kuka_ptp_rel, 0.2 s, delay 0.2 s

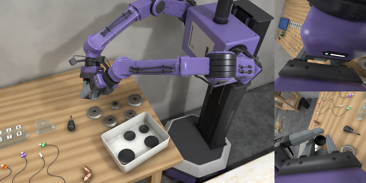R joints 125 -18 11 51 57 -51 162, 682 97 211, 32 63 -71, 54 -74 -40, 39. L joints 129 25 46 88 94 37 -31, 679 93 218, 63 -28 -73, -78 -26 -57, 64. Torso joints 692. Camera 739 834 958, -24 -66 -71, -94 33 0

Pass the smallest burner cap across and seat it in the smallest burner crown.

R: PTP_REL {A1 -1.42, A2 0.36, A3 -1.12, A4 -0.86, A5 -1.42, A6 -2.60, A7 -0.44}
R: GRIP(28.8)
L: PTP_REL {A1 3.02, A2 2.46, A3 -0.06, A4 3.06, A5 0.17, A6 1.78, A7 -0.91}
